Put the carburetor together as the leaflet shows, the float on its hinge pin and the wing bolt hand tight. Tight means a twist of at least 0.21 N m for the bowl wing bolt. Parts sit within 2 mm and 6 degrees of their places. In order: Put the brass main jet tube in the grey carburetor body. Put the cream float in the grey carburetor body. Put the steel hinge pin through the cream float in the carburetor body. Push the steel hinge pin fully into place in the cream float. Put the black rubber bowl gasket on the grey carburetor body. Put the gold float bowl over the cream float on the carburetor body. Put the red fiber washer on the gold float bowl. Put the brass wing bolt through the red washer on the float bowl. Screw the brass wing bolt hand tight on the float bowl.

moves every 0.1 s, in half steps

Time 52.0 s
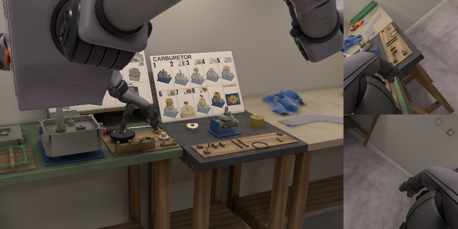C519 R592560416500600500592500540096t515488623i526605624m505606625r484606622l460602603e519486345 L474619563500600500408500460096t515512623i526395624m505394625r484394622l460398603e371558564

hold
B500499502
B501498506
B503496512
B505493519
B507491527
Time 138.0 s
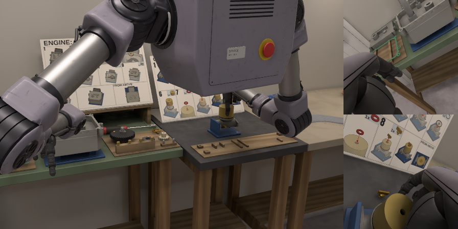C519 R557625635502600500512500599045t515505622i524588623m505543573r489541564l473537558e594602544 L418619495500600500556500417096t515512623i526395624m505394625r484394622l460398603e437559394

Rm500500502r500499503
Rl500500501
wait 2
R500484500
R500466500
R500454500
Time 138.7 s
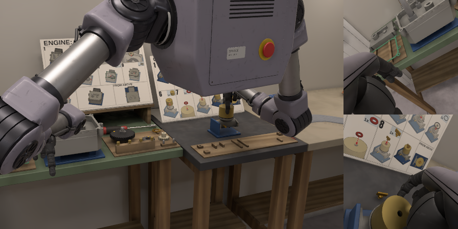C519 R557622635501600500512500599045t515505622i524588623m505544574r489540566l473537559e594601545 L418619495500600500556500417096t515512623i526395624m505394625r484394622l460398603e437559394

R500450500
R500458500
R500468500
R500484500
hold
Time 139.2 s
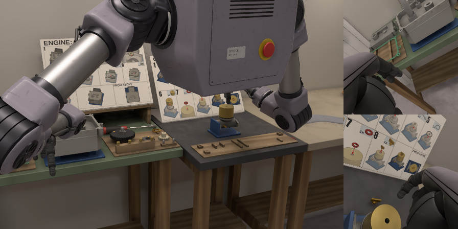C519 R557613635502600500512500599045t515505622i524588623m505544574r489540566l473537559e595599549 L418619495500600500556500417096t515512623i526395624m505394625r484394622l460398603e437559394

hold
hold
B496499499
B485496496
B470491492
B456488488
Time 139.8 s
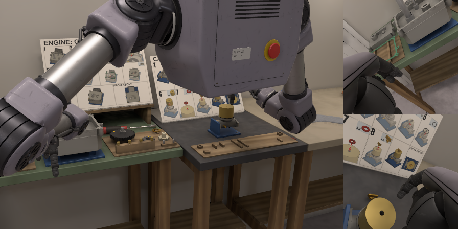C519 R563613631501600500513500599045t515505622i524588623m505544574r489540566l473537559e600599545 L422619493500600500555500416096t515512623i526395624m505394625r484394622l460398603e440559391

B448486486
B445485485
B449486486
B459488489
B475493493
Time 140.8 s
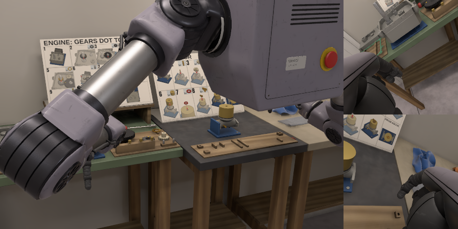C519 R593613610502600500518500598045t515505622i524588623m505544574r489540566l473537559e625599522 L445619479500600500550500414096t515512623i526395624m505394625r484394622l460398603e457559377

hold
R517512506499496506500t500503497i500498497
R536528514498492512500t500506492i500494492
R561544521494490519500t500509488i499492488
R572556525491486527500t500509490i499491490
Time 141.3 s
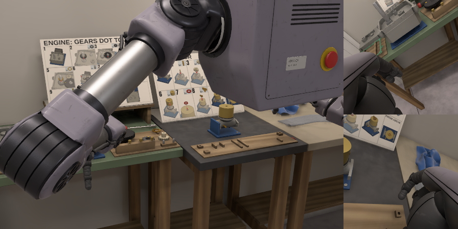C519 R599618612494600498513503599035t515512614i524580615m505544574r489540566l473537559e642591522 L445619479500600500550500414096t515512623i526395624m505394625r484394622l460398603e457559377

R582562528490484532500t500510495i499491495
R586566529490484534500t500510498i499490498
R585566532492484533500t500506500i499494500
R581562532494484531500t500503500i500495500
R570558527495488527500
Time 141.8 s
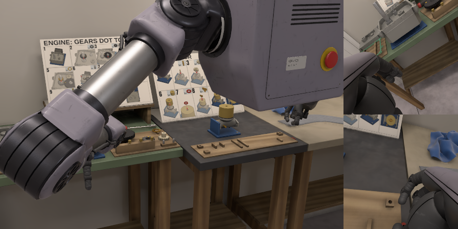C519 R619635619469594486496513599017t515524609i523568610m505544574r489540566l473537559e665566527 L445619479500600500550500414096t515512623i526395624m505394625r484394622l460398603e457559377

R551552520496492519500t500501500
R528544511497496510500t500501500
R511534505t500498499i500499499
R502520502t500503498i499495497m500500499r500500499l500500499
Rt500501500i500501500m500500501r500500501l500501500
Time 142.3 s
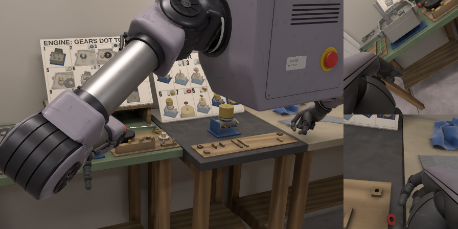C519 R625644622461590483491515599014t516525608i523565609m505544574r489540566l473537559e661571529 L445619479500600500550500414096t515512623i526395624m505394625r484394622l460398603e457559377

Ri500502501m500500501r500500501l500500501
Rt500500501l500500501
R500502498
R496512497
R489522495
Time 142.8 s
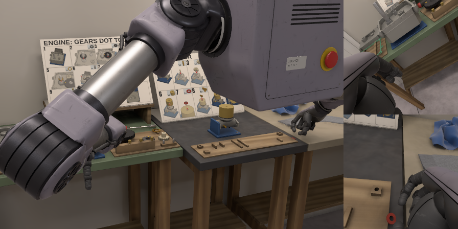C519 R625645622461591483491514599014t516526609i523566609m505544575r489540566l473538560e660572529 L445619479500600500550500414096t515512623i526395624m505394625r484394622l460398603e457559377

R487526494
R489524495
R496514497
hold
R500500500
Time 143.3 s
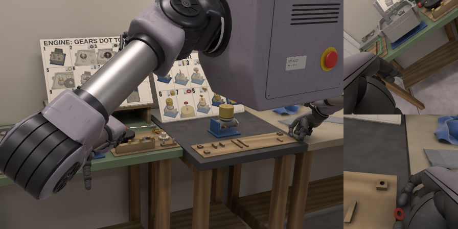C519 R623650621461591483491514599014t516526609i523566610m505544575r489540566l473538560e657576528 L445619479500600500550500414096t515512623i526395624m505394625r484394622l460398603e457559377

hold
Rt500504500i500497500
Rt500506500i500495500
Rt500505500
Ri500495500
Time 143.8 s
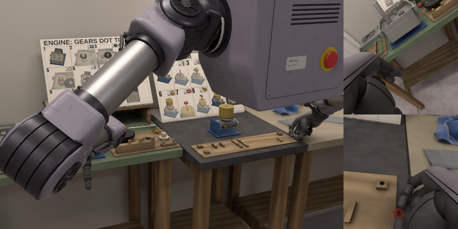C519 R623650621461591483491514599006t516532609i522562610m505544575r489540566l473538560e657576528 L445619479500600500550500414096t515512623i526395624m505394625r484394622l460398603e457559377

Ri500495500
Rt500501500i500495500
Rt500498500i500499500
Rt500501498i500498498m500500499r500500499l500500499
Rt501505497i500496497m500500497r500500497l500500497
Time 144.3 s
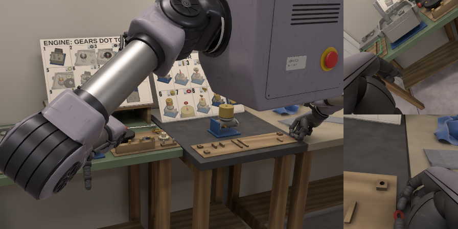C519 R623650621461591483491514599005t515531608i522558609m505544574r489540566l473538559e657576528 L445619479500600500550500414096t515512623i526395624m505394625r484394622l460398603e457559377

Rt501508497i500493497
Rm500500497r500500497l500500497
Rm500500497r500500497
Rm500500497r500500497l500500498
Rm500500497r500500497l500500498
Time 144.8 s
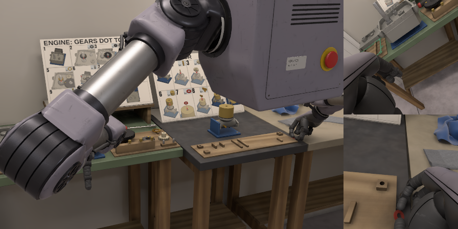C519 R623650621461591483491514599004t515532608i522558610m505544569r489540561l473538555e657576528 L445619479500600500550500414096t515512623i526395624m505394625r484394622l460398603e457559377

R500496500
R500490500m500500497r500501497l500501498
R500480500
R502468500m500500497r500501498l500501498
R500464500
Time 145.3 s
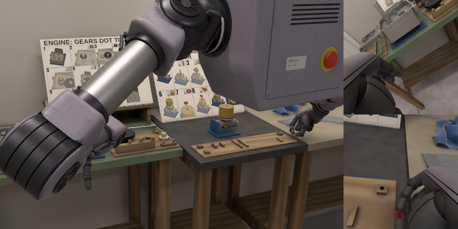C519 R623645621461591483491514599004t515532608i522558610m505544565r488541557l473539552e660573528 L445619479500600500550500414096t515512623i526395624m505394625r484394622l460398603e457559377

R502468500i499492496m500501498r500501499l500501499
R500478500
hold
hold
hold
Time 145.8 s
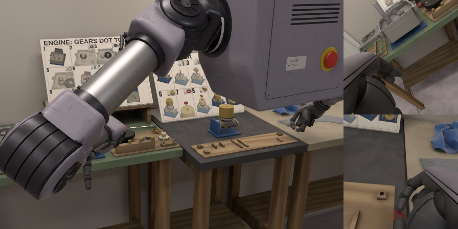C519 R623641621461591483491514599005t515531608i522558610m505545563r488542556l472540552e663568529 L445619479500600500550500414096t515512623i526395624m505394625r484394622l460398603e457559377

R480490504501500496500
R459478511505500493500
R434466520507500489500
R420460524508500487500
R410458525508500485500
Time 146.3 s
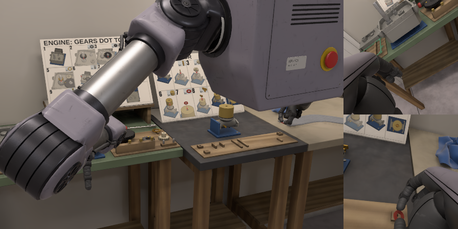C519 R610634625469594488492510599005t515531608i522558610m505545563r488542556l472540552e657576529 L445619479500600500550500414096t515512623i526395624m505394625r484394622l460398603e457559377

R408456526510500485500
R408456526510502485500
R408454526510502483500
R410456525508500483500
R410456525508500485500
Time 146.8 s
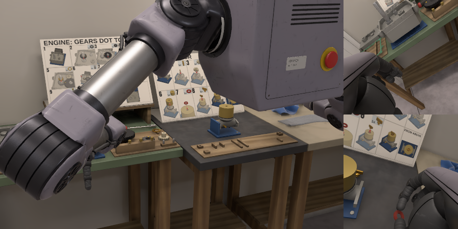C519 R587622632483598496494503600005t515531608i522558610m505545563r488542556l472540552e630592535 L445619479500600500550500414096t515512623i526395624m505394625r484394622l460398603e457559377

R408460526508500485500
R406466522508500485500
R407482514508500485500
R408496506508500487500
R419506500507500489500
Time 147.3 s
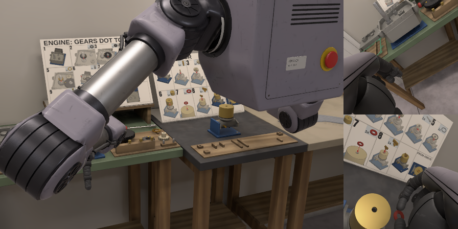C519 R563617636495600503495496600005t515531608i522558610m505545563r488542556l472540552e596596538 L445619479500600500550500414096t515512623i526395624m505394625r484394622l460398603e457559377

R439512498505500491500
R466518498
R484522498502500498500
R498516500
R500506500
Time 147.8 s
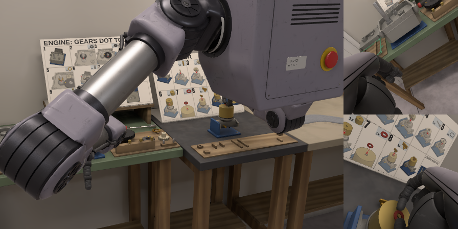C519 R557621636498600505494495600005t515531608i522558610m505545563r488542556l472540552e586597536 L445619479500600500550500414096t515512623i526395624m505394625r484394622l460398603e457559377

hold
hold
R500502500498500498500
hold
R500500498498500498500
R500502498498500496500
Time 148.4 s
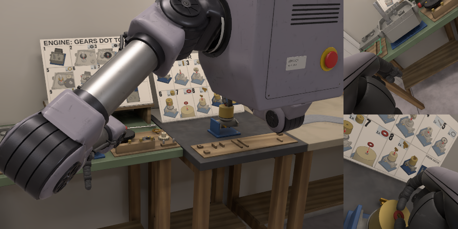C519 R557621636499600504494496600005t515531608i522558610m505545563r488542556l472540552e585596536 L445619479500600500550500414096t515512623i526395624m505394625r484394622l460398603e457559377

hold
R498504500
hold
R500502500t502507498i499492495r500501499l500501499
hold
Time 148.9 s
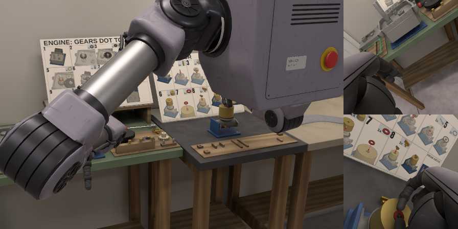C519 R557622636500600503494497600005t515531609i522558610m505545563r488543556l472540551e585596537 L445619479500600500550500414096t515512623i526395624m505394625r484394622l460398603e457559377

hold
Rt501504499i500496498
Rt500500499i500500501r500499501l500499501
Ri500501500
Rt500499499i500502500
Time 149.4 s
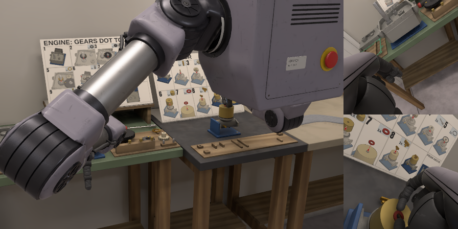C519 R557622636500600503494497600005t515531609i522557610m505545563r488542556l472540551e585596537 L445619479500600500550500414096t515512623i526395624m505394625r484394622l460398603e457559377

Rt500498500i500502500
Rt500497500i501505500m500499504r500499503l500499502
Rt500495500i501507500m500500506r500499505l500499504
Rt500497500m500500506r500498506l500498505
Rt500499500m500500506r500499505l500499505
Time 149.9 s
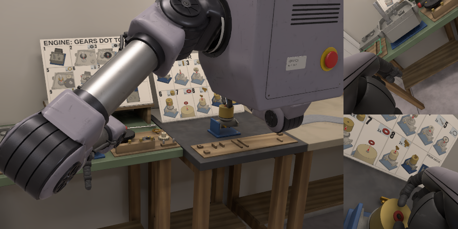C519 R557622636500600503494497600014t515526608i523565610m505544569r489541561l473538555e585596537 L445619479500600500550500414096t515512623i526395624m505394625r484394622l460398603e457559377

Rt500501500m500499505r500499504
Rr500500503l500500502
hold
Rm500500501l500500501
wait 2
R500482500
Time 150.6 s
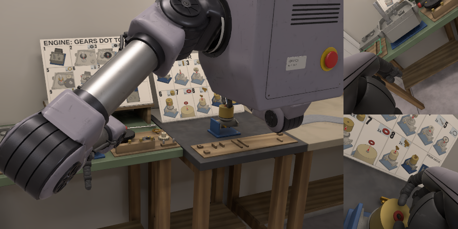C519 R557622636500600503494497600013t515527608i523566610m505543574r489540566l473538560e585596537 L445619479500600500550500414096t515512623i526395624m505394625r484394622l460398603e457559377

R500466500
R500462500
R500472498
R500484498
hold
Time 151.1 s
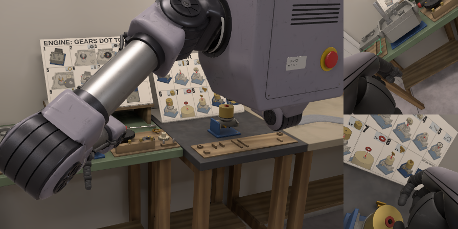C519 R557614636500600503494497600013t515527608i523566610m505543574r489540566l473538560e584595538 L445619479500600500550500414096t515512623i526395624m505394625r484394622l460398603e457559377

hold
R500500500
hold
Rt500498504i500504505m500500504
Rt500488513i501516514m500505523
Rt500474515i502530514m500528543
Rt500468509i503529507m500552542
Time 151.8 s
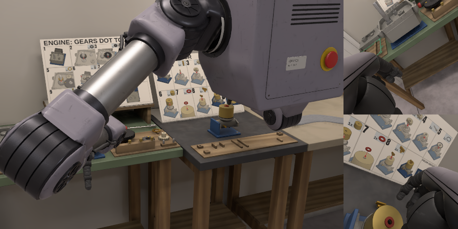C519 R557614636500600503494497600053t515507623i525591626m505559612r489540566l473538560e584595538 L445619479500600500550500414096t515512623i526395624m505394625r484394622l460398603e457559377

Rt500476502i502521500m500554524
Rm500532505
Rt500494499m500515500
hold
hold
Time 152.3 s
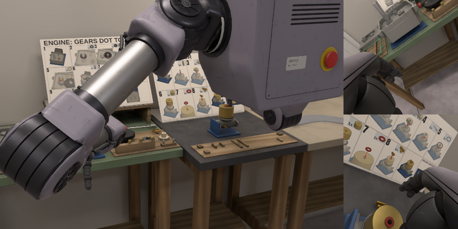C519 R557614636500600503494497600096t515488623i526606624m505606625r489540566l473538560e584595538 L445619479500600500550500414096t515512623i526395624m505394625r484394622l460398603e457559377

R508502515499494504500t500506501i500498500m500497500
R518506532495486511500t500510501i499495501m500493500
R529508553494478517500t500511501i499493501m500491500
R530514565493474521500t500510500i499491500m500490500
R520526564493474521500t500510500i499490500m500490500
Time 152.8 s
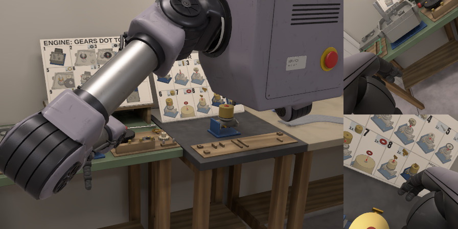C519 R562617647488599497479500598077t515502624i525595625m505594625r489540566l473538560e594590547 L445619479500600500550500414096t515512623i526395624m505394625r484394622l460398603e457559377

R503538558495476521500t500511500i499490500m500489500
R481556543496480519500t500511500i499490500m500489500
R466566533498484514500t500511500i499490500m500489500
R464564521497488510500t500511500i499490500m500490500
R471556514499492506500t500510500i499490500m500490500
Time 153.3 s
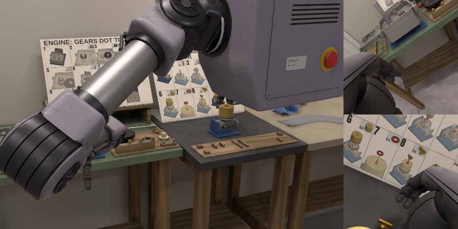C519 R556631656477597490464501593043t515519624i523579625m505577625r489540566l473538560e592581558 L445619479500600500550500414096t515512623i526395624m505394625r484394622l460398603e457559377

R487544508t500509500i499489500m500490500
R494534501t500509500i499489500m500489500
R498518500t500503500m500495500
R498506500t500503500i500495500m500495500
Rt500503499m500498499
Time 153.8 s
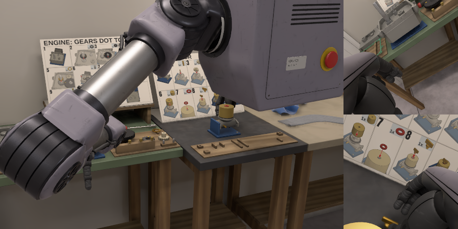C519 R555637656476597490463500593022t515528624i522565625m505565625r489540566l473538560e589578560 L445619479500600500550500414096t515512623i526395624m505394625r484394622l460398603e457559377

Rt501515496i499493498m500492497r500500498l500500498
Rt500501500i500498500m500499500r500500501l500499500
Rt501505498i500496499m500497499r500500499l500500499
Rt500494502i500502501m500503502r500500501l500500501
Rm500502501
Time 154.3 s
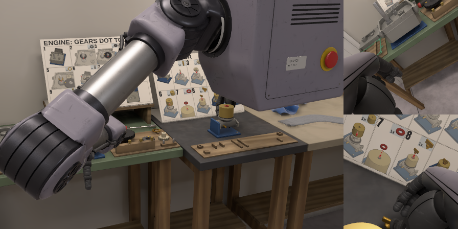C519 R554637656476597490463500593014t516533623i522562625m505562625r489540566l473537559e589579560 L445619479500600500550500414096t515512623i526395624m505394625r484394622l460398603e457559377

R500500498500500502500
hold
hold
R498510500
R496520499
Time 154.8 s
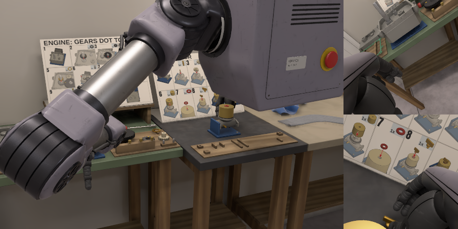C519 R554639656476596490463500593018t515531624i522563625m505563625r489540566l473537560e589579559 L445619479500600500550500414096t515512623i526395624m505394625r484394622l460398603e457559377

R494522497500500498500
R496518499
R496516499
R498516498
hold
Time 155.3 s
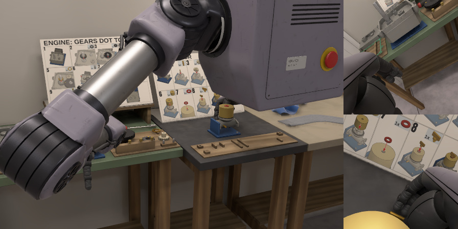C519 R553643655476597490463501593018t515531624i522563625m505563625r489540566l473537560e587578560 L445619479500600500550500414096t515512623i526395624m505394625r484394622l460398603e457559377

hold
hold
Rt500504500i500496500m500497500
Rt500506500i499495500m500495500
Ri499494500m500495500
Rt500505500i499494500m500495500
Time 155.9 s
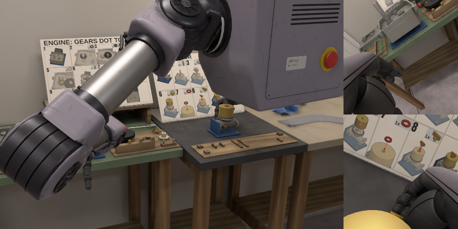C519 R553643655476597490463500593008t515536625i521558626m505559625r489540566l473537560e587578560 L445619479500600500550500414096t515512623i526395624m505394625r484394622l460398603e457559377

Rt500505500i499494500m500495500
Rt500505500i499494500m500495500
Rt500502499i500498499m500499499
Rt500507497i500496498m500497498r500500499l500500499
Rt501513495i499493496m500495497r500500497l500500497
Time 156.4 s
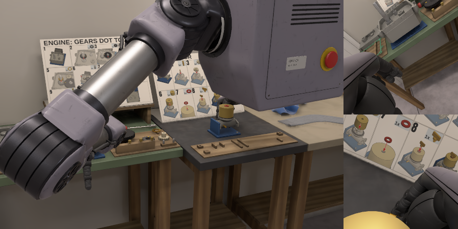C519 R553643655476597490463500593002t515537625i521552626m505555625r489540566l473537559e587578560 L445619479500600500550500414096t515512623i526395624m505394625r484394622l460398603e457559377

Rt502517494m500494497
Rr500500497l500500497
Ri499491497m500492497r500500497
Rl500500498
Rr500500497l500500498
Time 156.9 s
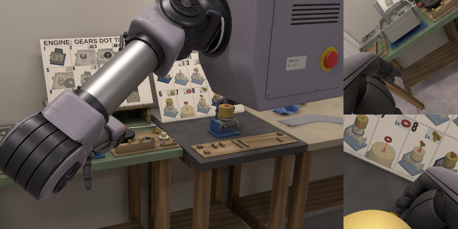C519 R553643655476597490463500593000t515540624i521554626m505555626r489540561l473537555e587578560 L445619479500600500550500414096t515512623i526395624m505394625r484394622l460398603e457559377

R500496500
R500490500i499490496m500492496r500501497l500501498
R500480500
R500470500
R500464500r500501499l500501499
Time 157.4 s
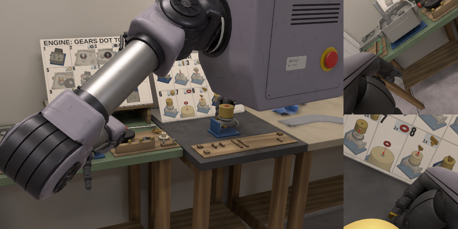C519 R553639655476597490463500593000t515539624i521554626m505555626r488541557l473538552e588579559 L445619479500600500550500414096t515512623i526395624m505394625r484394622l460398603e457559377

R500468500
R500476500
R500490500t502514495r500501499l500501499
hold
hold
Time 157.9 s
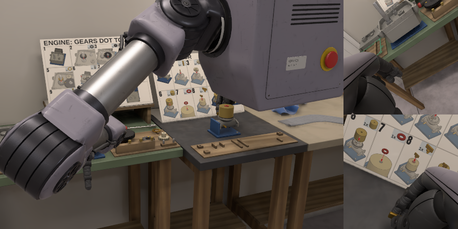C519 R553634655476597490463500593000t515539624i521554626m505555626r488543556l472540551e589580559 L445619479500600500550500414096t515512623i526395624m505394625r484394622l460398603e457559377

hold
hold
hold
R498500502
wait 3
R502480500502500502500
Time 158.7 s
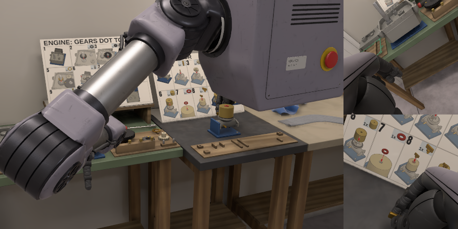C519 R553634656476597490463500593000t515539624i521554626m505555626r488543556l472540551e589580559 L445619479500600500550500414096t515512623i526395624m505394625r484394622l460398603e457559377

R502458500
R504434499502502502500
R504420498504502503500
R505414493
R508420487504500503500
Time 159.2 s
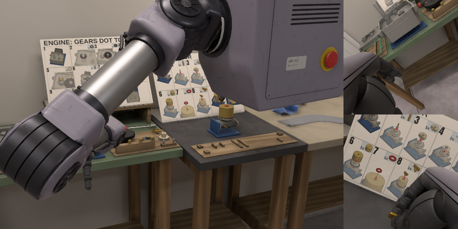C519 R554616655474596494464496593000t515539624i521554626m505555626r488543556l472540551e593582557 L445619479500600500550500414096t515512623i526395624m505394625r484394622l460398603e457559377

R509438473504502503500
R508462455502502504500
R510484434
R511500426502500502500
R510512434502500502500
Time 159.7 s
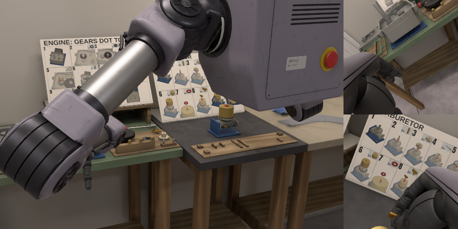C519 R556609641472596498466492594000t515539624i521554626m505555626r488543556l472540551e602590548 L445619479500600500550500414096t515512623i526395624m505394625r484394622l460398603e457559377

R508516449
R505516473500500502500
R503518490
R499514496
hold
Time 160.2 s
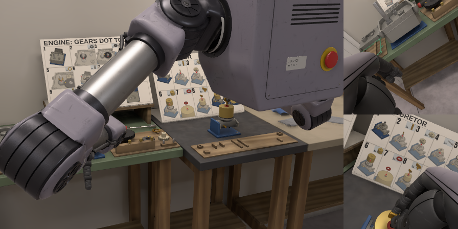C519 R557613635471596499466491594000t515539624i521554626m505555626r488543556l472540551e607595541 L445619479500600500550500414096t515512623i526395624m505394625r484394622l460398603e457559377

hold
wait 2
R500500502501500504500
R500502502
R502502502501500504500
R502504500
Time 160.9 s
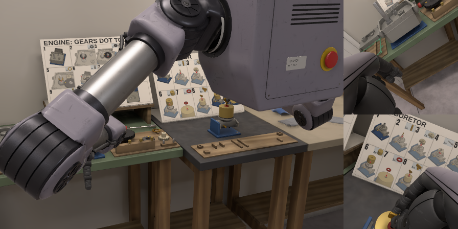C519 R557613636469595499466490594000t515539624i521554626m505555626r488543556l472540551e608594541 L445619479500600500550500414096t515512623i526395624m505394625r484394622l460398603e457559377

R502508500500500502500
R500510500
R500510500
R500508500
hold
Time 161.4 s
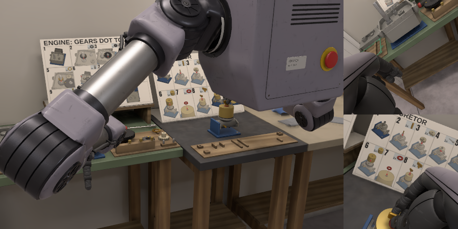C519 R557615636468595499466490594000t515539624i521554626m505555625r488543556l472540551e608595540 L445619479500600500550500414096t515512623i526395624m505394625r484394622l460398603e457559377

hold
Rt502510497i499493497m500494497
Rt501504499i500498499m500498499
Rt500499500i500501500m500501500
hold
Rt500499500i500501500m500501500
Rm500501500
Rt500497500i500503500m500503500
Rt499493500i501507500m500506500r500499503l500499502
Rt499490500i501508500m500506500r500499505l501498505
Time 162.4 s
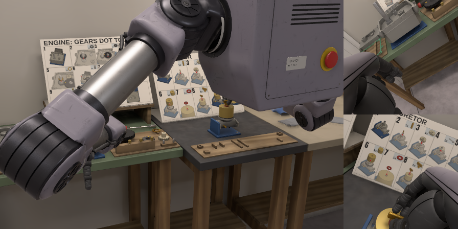C519 R557615636468595499466490594013t515532625i522560626m505561625r488542558l472539552e608595540 L445619479500600500550500414096t515512623i526395624m505394625r484394622l460398603e457559377

Rt499494500r500499505l501498505
Rt500499500r500499505l500499505
Rt500502500r500499505l500500504
Ri500499500r500499504
hold
hold
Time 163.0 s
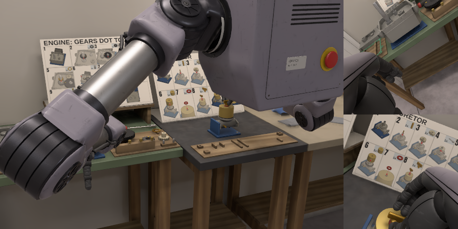C519 R557615636468595499466490594018t515530625i522563626m505563626r489540566l473538559e608595540 L445619479500600500550500414096t515512623i526395624m505394625r484394622l460398603e457559377

R500494500t500498500i500503500m500503500
R498488500500498500500t500494500i501506500m500506500
R498488500500494498500t500491500i501509500m500509500
R498494500499492496500t500489500i501510500m500510500
R498498498501490496500t500489500i501511500m500511500
